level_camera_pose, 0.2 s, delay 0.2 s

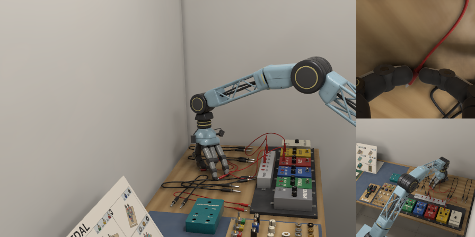R 80 714 1750, 0 99 -11, 54 -9 -84, 7, tips 0 -16 159, 30 97 174, 0 14 160, -30 99 175. Base. Camera 722, -1 27 96, 100 5 0
R520678687500599489554491416007t500500500i500500500m500500500r500500500 B500500500

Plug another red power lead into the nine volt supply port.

R520673687500600492545493411008i500510494r500509495
